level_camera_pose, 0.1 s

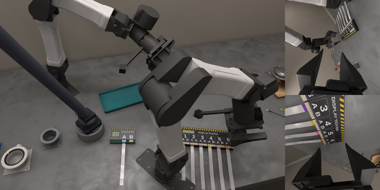R 296 620 416, 34 94 1, 9 -4 100, 75. L 75 472 542, 70 39 -60, -2 85 53, 54. Camera 675, 0 72 70, 100 0 0
R574655354534594501509496600075 L519618385570539440498585553054

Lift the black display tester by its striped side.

R574656354533594500510497599075
